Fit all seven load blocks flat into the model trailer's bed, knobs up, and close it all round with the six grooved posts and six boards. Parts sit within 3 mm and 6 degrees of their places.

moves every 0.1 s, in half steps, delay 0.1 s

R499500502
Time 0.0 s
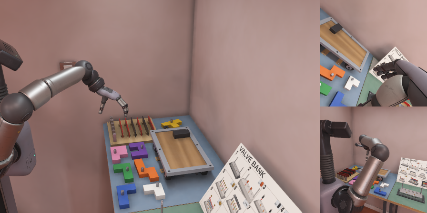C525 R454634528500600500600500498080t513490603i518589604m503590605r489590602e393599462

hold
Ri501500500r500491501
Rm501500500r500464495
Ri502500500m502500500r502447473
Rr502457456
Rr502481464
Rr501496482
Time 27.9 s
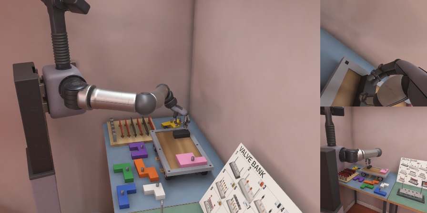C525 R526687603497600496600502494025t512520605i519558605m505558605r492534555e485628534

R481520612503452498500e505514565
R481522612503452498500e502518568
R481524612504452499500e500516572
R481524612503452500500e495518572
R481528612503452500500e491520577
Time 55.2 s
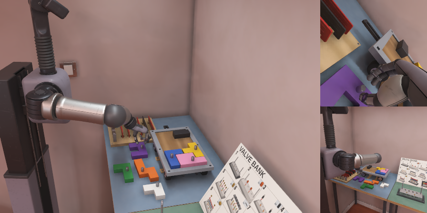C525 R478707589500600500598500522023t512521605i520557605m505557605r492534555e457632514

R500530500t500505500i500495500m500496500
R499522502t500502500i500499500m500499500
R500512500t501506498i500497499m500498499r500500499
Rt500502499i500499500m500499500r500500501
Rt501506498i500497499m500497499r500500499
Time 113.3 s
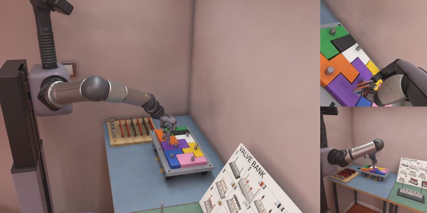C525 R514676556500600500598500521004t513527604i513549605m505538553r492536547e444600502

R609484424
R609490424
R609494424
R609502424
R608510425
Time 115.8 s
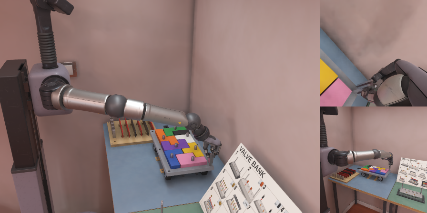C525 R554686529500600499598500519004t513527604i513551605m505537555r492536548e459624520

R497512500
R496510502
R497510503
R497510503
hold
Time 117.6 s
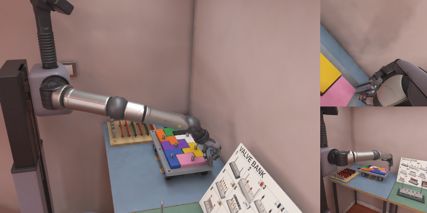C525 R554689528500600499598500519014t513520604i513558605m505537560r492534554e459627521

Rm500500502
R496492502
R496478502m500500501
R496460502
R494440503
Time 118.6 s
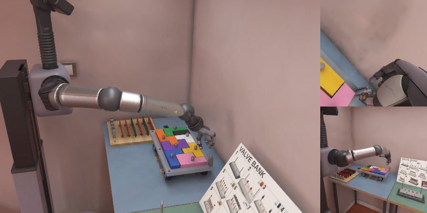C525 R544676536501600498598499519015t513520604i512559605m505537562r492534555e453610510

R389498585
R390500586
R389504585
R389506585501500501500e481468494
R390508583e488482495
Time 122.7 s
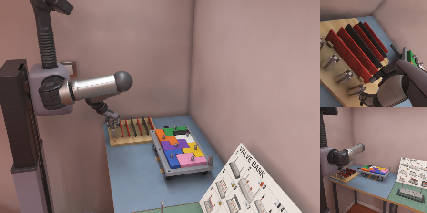C525 R440700617500600500598500522015t513520604i512559605m505537562r492534555e461621562

Re507598452
Re505614442
hold
hold
hold
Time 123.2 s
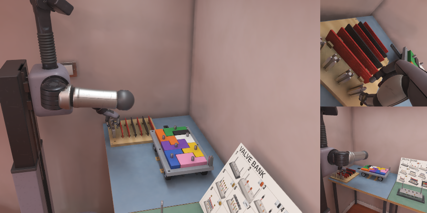C525 R440700617500600500598500522015t513520604i512559605m505537562r492534555e461636555

hold
hold
hold
R499514501e499494510
R499526501t500504500i500495500e498490517
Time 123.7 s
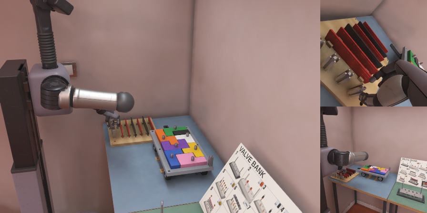C525 R440701617500600500598500522015t513520604i512559605m505537562r492534555e461636555

R499536501t500503499i500496499e496496519
R497534500t500508498i501492498m500500498r500500499
R500526500t500500501i500499500m500500501r500500501
R500516500t500503500i500496500m499500500r500500499
Rt501507498i501492498m500500498r500500498
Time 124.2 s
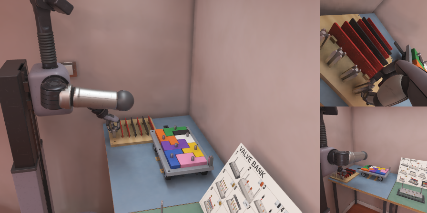C525 R440707617500600500598500521007t513525604i513553605m505536562r492534555e461636557

Rt501512496i502488496
Rt500508498i501492498m500500497r500500498
Rt500509498i501491498m500500497r500500498
Ri502491497r500500498
R497492500t501506498i501494498m500500497r500500498
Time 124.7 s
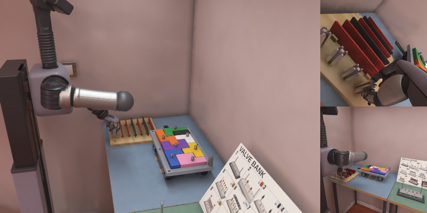C525 R440707617500600500598500522004t513527604i513550605m505537558r492534552e461636557

R497480500t500503499i500497499r500500498
R503464500t501503499m500500498
R510446495m500501499r500501499
R529434486
R556428475
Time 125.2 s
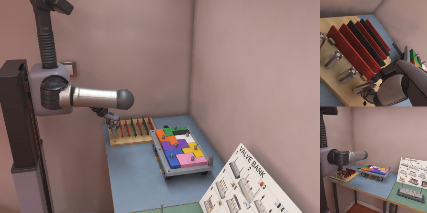C525 R441701617500600500598500522005t513526604i513551605m505537555r492534549e462631555

R582430464e511444409
R597436457
R604444452
R608450451
R610454452501500499500t500505499i501496499
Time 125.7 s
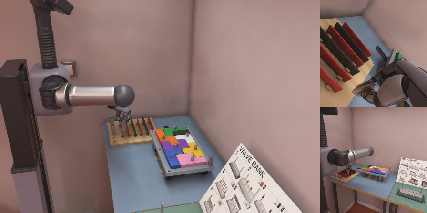C525 R459687608500600500598500522005t513526604i513551605m505538555r492535549e462619534

R611458450t500506499i501494499e478474409
R613464449t500504499i501496499e476482420
R614466450e478490436
R614470450
R614470450t500505499
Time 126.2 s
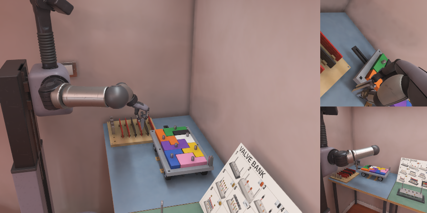C525 R484679597500600500598500522005t513526604i514550605m505538555r492535549e458615518

R616476449t500504499i500496499
R616478449t500505499
R616480449t501504499e492500485
R617484447e498506496
R617488447t501505499i501494498e503514503
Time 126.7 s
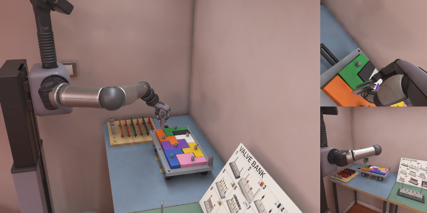C525 R509674586500600500598500522005t513527604i513551605m505538555r492535549e456614513

R616494449t501506499i501493498r499501499
R614502450t500508498i501492497m500500499
R614512450500500497500t501509497i502491497r500501498
R604526455t501510497i502490497m500500498
R588540461t501511496
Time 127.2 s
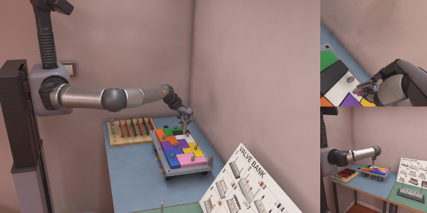C525 R534675575500600501598500522004t513527604i514550605m505538554r491536548e458618519

R561546472i501490496
R535542486t501510497
R513530495i501489496
Rt501506499i501493498
Rt501503499i501497499
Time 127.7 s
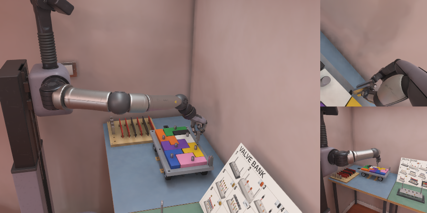C525 R545683570500600501598499522004t513527604i513550605m505538553r492536547e461623524

Rm500500501r500500501
Ri500497499m500500502
Rt500504499r500499502
hold
hold
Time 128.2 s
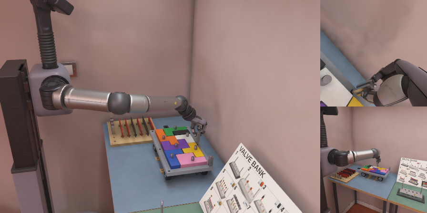C525 R545684570501600500598499522005t513526604i513551605m506537554r492535549e461623524

R497496503
hold
R496496504
hold
hold
hold
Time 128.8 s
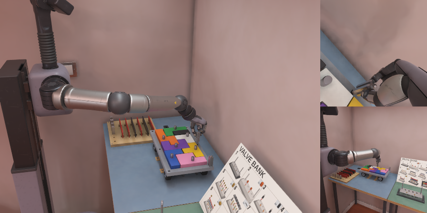C525 R545684570501600500598499522005t513526604i513551605m506538554r492535549e461623524

hold
R497498500501498499500
R499502499
R499506499
R499510501
R497510503
R497512503
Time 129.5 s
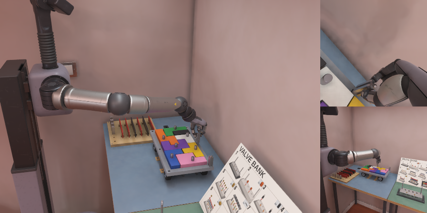C525 R545685570501600501597498522005t513526604i513551605m506538554r492535549e461624524

R497512500
R497512500
R497512500e500516500
R497512503501500499500e497512497
Re497508497
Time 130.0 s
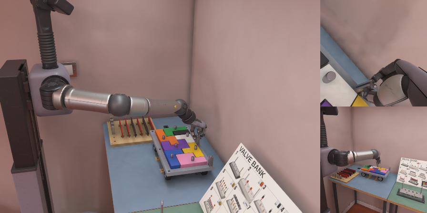C525 R545689570501600501597498522005t513526604i513551605m506538554r492535549e461626524

hold
hold
hold
hold
Rt500503499m500500501
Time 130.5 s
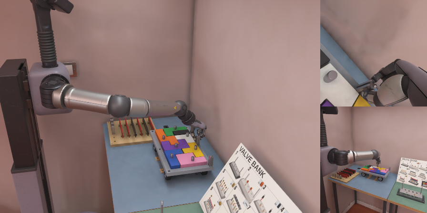C525 R545689570502600502597498522006t513525604i513552605m506537554r492535549e460626524

Rt500501500i500499500
Rt500499500i500501500m500500499
Rt500498500i500502500m500500499
Rt500497500i500503500
Rt500496500i500504500
Ri500504500m500500502r500499502
Ri500504500m500501503r500499504
Rt500498500m500500505r500499504
Rm500500505r500500504
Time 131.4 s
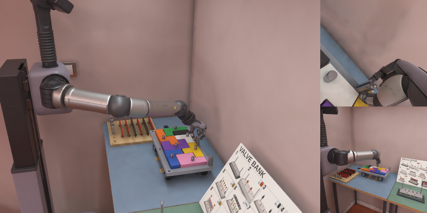C525 R545689570502600502597498522013t513521604i513557605m506538556r492534552e460626524

R499496501
R499484501
R497470503m500500501
R494448503
R486434506m500500501
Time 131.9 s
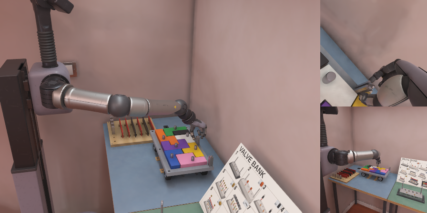C525 R545686570502600502597498523015t513520604i513558605m506537561r492534555e460624523

R460438520
R431456537m500499501e487470464
R403478552499500501500
R389492558
R382500563
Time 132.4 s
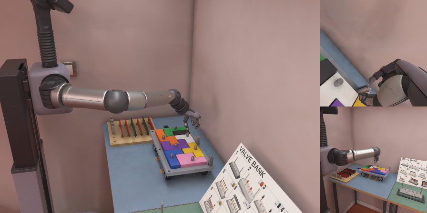C525 R533677576502600502597498522014t513520604i513558605m506537562r492534555e458617517

R381506564
R381510564e497496494
R381514564e502500504
R381514564499500501500e508506518
R381516564e511504524
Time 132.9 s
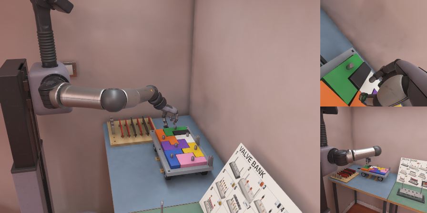C525 R508679590502600501597498522014t513520604i513558605m506536562r492534555e457616516

R381518564e516506539
R381520564e517508546
R381522564e519512556
R382524563499500501500e520516567
R382524563e519520580
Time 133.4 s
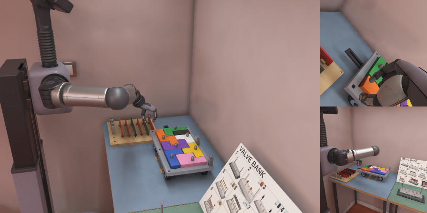C525 R483683603501600501597498522014t513520604i513558605m506536562r492534555e461618526

R384526564e517526584
R382528563
R385532562
R386534561
R388538560499500501500
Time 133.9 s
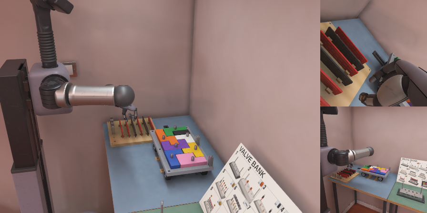C525 R458689616501600500598499522014t513520604i513558605m506536562r492534555e463624547

R396540554e483550601
R410542547
R435538535
R460532520
R481520509
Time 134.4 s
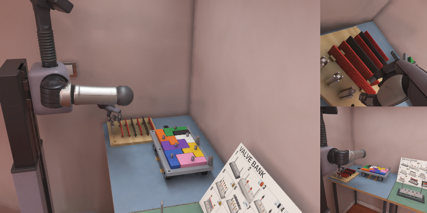C525 R439698626500600500598500522014t513520604i513558605m506536562r492534555e459633564

hold
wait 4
R500500500
hold
R501502499
hold
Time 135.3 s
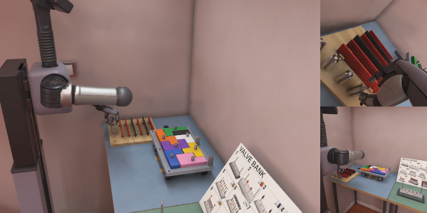C525 R437700627500600500598500522014t513520604i513558605m506536562r492534555e459634565

R500500500
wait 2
R499512501
R499526501t500503500i500497500
R499536501t500504500
R500534500i500497500
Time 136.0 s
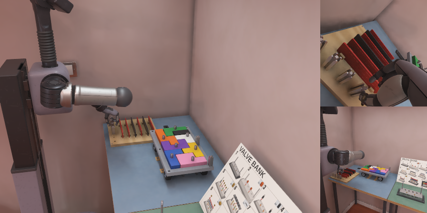C525 R437703627500600500598500522012t513521604i513557605m506536562r492534555e458636565

R500526500t500501500
R500516500t500505499i500494499m500500499r500500499
Rt499500500i500499500m499500500r500499500
Rt500505499i500496499m500500499r500500499
Rt500499500i500501500m500500501r500500501
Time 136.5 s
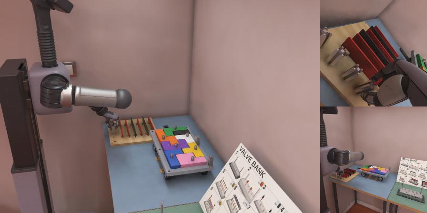C525 R437707627500600500598500522006t513525604i513553605m505536562r492534555e458637566

Rt500504499i500495499m500500499r500500499
Rt501508498i501491498m500500497r500500498
R499492499t501510497i501490497
R497480500t501510497i502491497m500500497r500500498
R500462500t501510497i502491497m500500497r500500498
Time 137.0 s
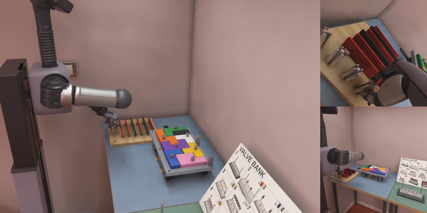C525 R437707627500600500598500522003t513527603i513550604m505536559r492534553e458637566

R507442501r500500498e511474485
R528428496m500500497r500500498e516466468
R558420491r500500498e521454448
R584424485
R606436483m500501498r500501498
